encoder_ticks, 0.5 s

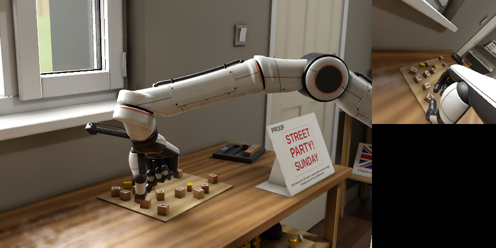R joints -30 53 52 -70 107 79, 727 229 791, 0 -2 -100, 21 -98 2, 9, tips 25 45 155, 25 88 157, 9 62 105, -14 57 94, -30 56 85. Torso joints 349. Base. Camera 179 1162 1218, 42 -88 -21, -90 -43 1
1704,2650,2644,1249,3269,2949,9,25,45,155,25,88,157,9,62,105,-14,57,94,-30,56,85,349,0,0,2048

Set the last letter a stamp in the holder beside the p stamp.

1707,2649,2648,1260,3259,2951,8,25,45,155,25,88,157,9,62,104,-14,57,94,-30,56,85,349,0,0,2048
